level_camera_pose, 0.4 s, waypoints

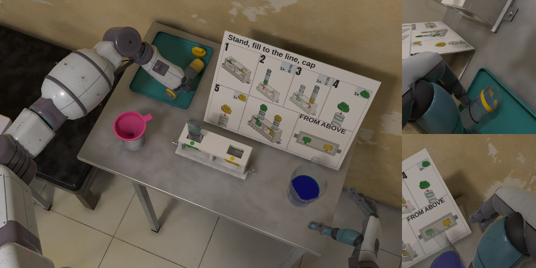R 336 1172 324, -51 53 68, 80 0 60, 119, tips 21 -12 152, 30 126 155, 6 129 154. L -77 1251 755, 25 89 37, -83 0 56, 26, tips 21 -26 153, 22 -91 155, 9 -55 93. Camera 1281, 0 91 42, 100 1 0
R584793331449553568580500560119t500500500i500500500m500500500 L481813439525589537417500556026t500500500i500500500m500500500

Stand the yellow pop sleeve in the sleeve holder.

Rt500500501i500502500 L481813439525590537417500556017t500494500i501507500
